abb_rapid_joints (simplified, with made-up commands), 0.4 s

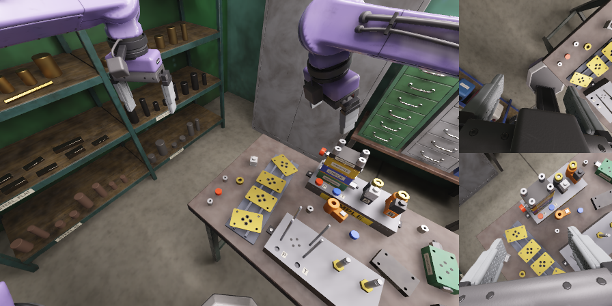R joints 141 29 61 93 -27 -126 -21, 512 -196 371, 20 -41 -89, -90 -44 0, 94. L joints 154 29 36 85 -4 -107 62, 513 232 369, 0 0 -100, 0 -100 0, 94. Torso joints 766. Base. Camera 129 8 640, 67 5 -74, 8 -100 0
T_ROB_R: MoveAbsJ [141.0,28.9,61.2,92.8,-27.0,-126.3,-21.4], v10, fine, tool0;
T_ROB_R: g_MoveTo 94.0;
T_ROB_L: MoveAbsJ [153.6,28.9,36.0,84.7,-3.8,-106.8,61.9], v10, fine, tool0;
T_ROB_L: g_MoveTo 94.0;
Set_torso [765.9];
Set_base [0.0,0.0,0.0];

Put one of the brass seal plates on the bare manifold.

T_ROB_R: MoveAbsJ [141.1,29.3,61.1,93.0,-27.1,-126.3,-21.5], v300, fine, tool0;
T_ROB_L: MoveAbsJ [153.2,28.5,36.1,84.2,-3.6,-106.8,61.8], v300, fine, tool0;
Set_base [0.2,0.0,-11.7];
